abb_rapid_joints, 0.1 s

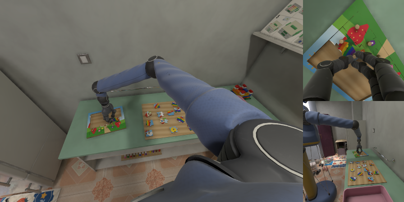R joints 80 17 -109 72 -66 -4 23, 849 -57 40, 1 0 -100, -55 84 -1, 0, tips 0 -12 175, 15 14 177, -15 4 175. Torso joints 824. Base. Head -31 45. Camera 129 -46 902, 60 -36 -71, -51 -86 0
MoveAbsJ [79.7,16.9,-109.4,72.3,-65.5,-3.6,23.2], vmax, fine, tool0;
g_MoveTo 0.0;
Set_thumb [0.0,-11.5,175.4];
Set_index [15.2,13.8,177.4];
Set_middle [-15.2,3.7,175.4];
Set_torso [823.9];
Set_base [0.0,0.0,0.0];
Set_head [-30.8,45.0];

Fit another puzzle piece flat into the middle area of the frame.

MoveAbsJ [79.4,16.8,-109.5,72.0,-65.3,-3.7,23.0], vmax, fine, tool0;
Set_thumb [0.0,-6.3,173.2];
Set_index [15.2,4.1,173.6];
Set_middle [-15.2,2.6,174.5];
